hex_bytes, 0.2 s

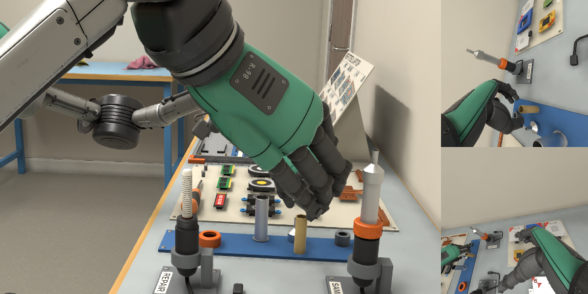R 51 130 476, 3 66 75, 89 33 -32, 96, tips 15 -12 123, 21 106 124, 4 106 125, -13 107 122, -28 104 102. L 136 316 811, 27 94 23, -64 -1 77, 37, tips 15 -21 125, 24 -73 125, 6 -73 126, -10 -40 66, -21 -40 59. Camera 402, 0 26 97, 100 -2 0

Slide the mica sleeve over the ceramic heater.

80080080080080080000080080080080080080080080080080080080080080080082A80A8B780A7F17DEB567FE7C18008008387FB7FF84E801800800800800800800
